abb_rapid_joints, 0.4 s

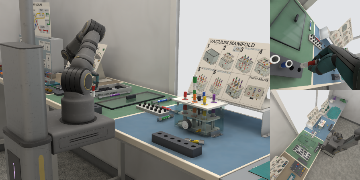R joints -28 43 49 92 -64 93 120, 334 316 129, -8 -23 -97, 86 -51 5, 4, tips 13 28 104, 13 50 105, 6 38 53. Torso joints 584. Base. Camera -653 -1241 553, 61 76 -23, 78 -63 0
MoveAbsJ [-28.3,42.7,49.0,92.3,-64.2,93.2,119.9], vmax, fine, tool0;
g_MoveTo 3.6;
Set_thumb [13.0,27.6,104.2];
Set_index [13.1,50.2,105.1];
Set_middle [5.5,37.6,53.2];
Set_torso [583.9];
Set_base [0.0,0.0,0.0];

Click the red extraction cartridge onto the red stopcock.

MoveAbsJ [-4.1,22.6,54.9,108.8,-59.3,82.8,107.0], vmax, fine, tool0;
g_MoveTo 0.0;
Set_thumb [14.4,40.9,100.1];
Set_index [14.9,38.2,100.9];
Set_middle [5.5,37.6,53.1];
